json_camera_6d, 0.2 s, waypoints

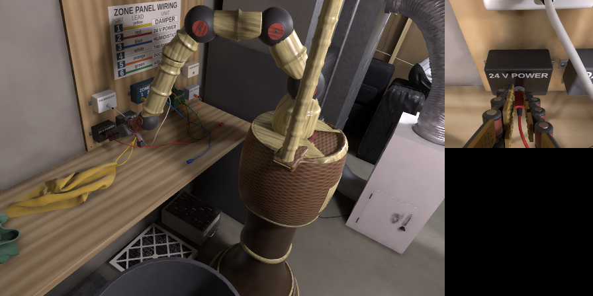R -489 -59 1342, -73 17 66, 54 -44 72, 13. Base. Camera 1738, 12 -81 -58
{"arm": {"position": [-0.489, -0.059, 1.342], "rotation": [-0.416, -0.879, -0.232, 0.536, -0.443, 0.719], "gripper": 0.013}, "base": [0.000, 0.000, 0.000]}

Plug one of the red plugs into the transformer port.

{"arm": {"position": [-0.496, -0.064, 1.345], "rotation": [-0.408, -0.882, -0.235, 0.536, -0.440, 0.721], "gripper": 0.000}, "base": [0.000, 0.000, 0.000]}
